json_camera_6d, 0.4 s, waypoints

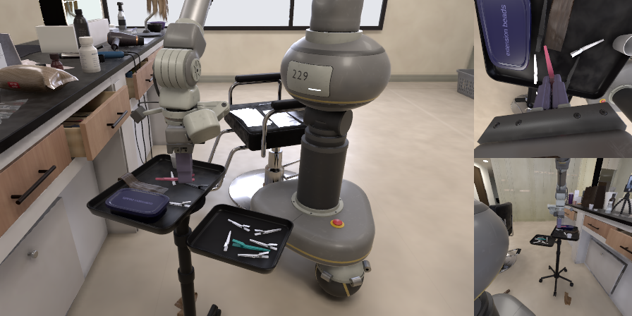R -109 37 716, 0 90 44, -2 -44 90, 8. Camera 993, 0 -90 -44
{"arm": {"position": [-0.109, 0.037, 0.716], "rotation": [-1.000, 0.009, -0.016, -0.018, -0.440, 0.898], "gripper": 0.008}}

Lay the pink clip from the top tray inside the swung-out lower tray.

{"arm": {"position": [-0.011, 0.034, 0.690], "rotation": [-0.896, -0.196, 0.399, 0.445, -0.394, 0.804], "gripper": 0.005}}
